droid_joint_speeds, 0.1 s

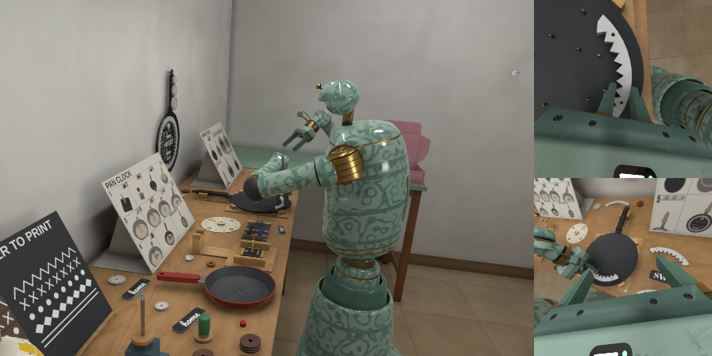R joints -5 56 59 144 -114 106 -31, 372 -337 249, 62 44 -65, 54 -84 -5, 110. L joints 80 1 -87 103 -138 92 -31, 352 -138 33, -8 -34 -94, -97 23 0, 24. Torso joints 225. Base. Camera 82 1542 631, 19 -94 -28, -97 -22 8

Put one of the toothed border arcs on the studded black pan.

[0.00, 0.00, 0.00, 0.00, 0.00, 0.00, 0.00, 0.00, 0.00, 0.00, 0.00, -0.01, 0.00, -0.01, -0.01, 0.82, 0.000, 0.000, 0.000, 0.00]
